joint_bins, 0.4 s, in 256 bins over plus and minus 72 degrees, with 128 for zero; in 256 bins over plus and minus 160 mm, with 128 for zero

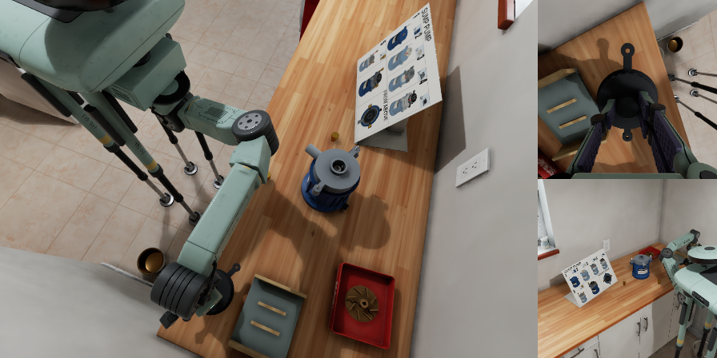R joints 3 115 86 80 66 98 22, 606 -407 98, 0 0 -100, -95 30 0, 34. Torso joints 619. Base. Camera 725 -351 798, -17 37 -91, 89 46 2

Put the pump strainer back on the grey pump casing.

112 133 119 131 123 135 137 57 128 128 128 128
